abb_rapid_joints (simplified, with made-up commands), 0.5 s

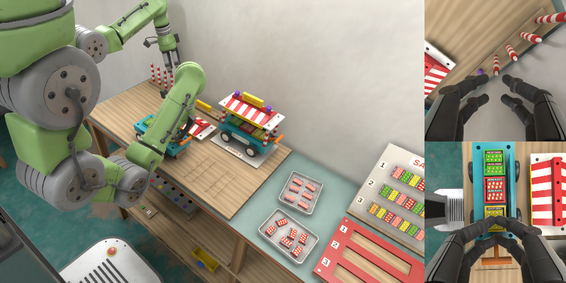R joints -11 -11 36 95 132 156 131, 428 -56 108, 1 30 -95, 100 2 1, 0, tips 18 -6 147, 18 7 147, -18 8 147, -18 -5 143. L joints 5 35 31 38 50 -119 -97, 682 216 147, 15 -14 -98, 68 73 0, 20, tips 18 18 147, 18 -18 147, -18 -18 146, -18 18 147. Torso joints 758. Base. Camera -24 -585 732, 56 46 -69, 66 -75 4
T_ROB_R: MoveAbsJ [-10.7,-10.6,36.0,95.4,131.7,156.4,131.4], v10, fine, tool0;
T_ROB_R: g_MoveTo 0.0;
T_ROB_R: Set_thumb [18.4,-5.6,146.6];
T_ROB_R: Set_index [18.4,6.6,146.8];
T_ROB_R: Set_middle [-18.4,8.4,146.7];
T_ROB_R: Set_ring [-18.4,-5.1,143.5];
T_ROB_L: MoveAbsJ [5.5,35.1,30.9,38.4,49.6,-119.2,-96.5], v10, fine, tool0;
T_ROB_L: g_MoveTo 19.9;
T_ROB_L: Set_thumb [18.3,17.9,146.9];
T_ROB_L: Set_index [18.4,-18.0,146.6];
T_ROB_L: Set_middle [-18.4,-17.8,146.4];
T_ROB_L: Set_ring [-18.4,17.7,146.7];
Set_torso [757.5];
Set_base [0.0,0.0,0.0];

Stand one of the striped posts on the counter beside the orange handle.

T_ROB_R: MoveAbsJ [-10.3,-9.4,32.7,95.7,134.5,153.7,133.0], v30, fine, tool0;
T_ROB_R: Set_thumb [18.4,-2.1,144.7];
T_ROB_R: Set_index [18.4,1.0,144.4];
T_ROB_R: Set_middle [-18.4,0.7,144.5];
T_ROB_R: Set_ring [-18.4,-0.7,144.4];
T_ROB_L: MoveAbsJ [5.4,36.1,30.2,37.8,49.3,-118.8,-96.8], v10, fine, tool0;
T_ROB_L: g_MoveTo 19.5;
T_ROB_L: Set_index [18.4,-17.7,146.7];
T_ROB_L: Set_middle [-18.4,-18.5,146.4];
T_ROB_L: Set_ring [-18.4,17.6,146.7];
Set_torso [755.8];
Set_base [0.1,0.0,0.0];
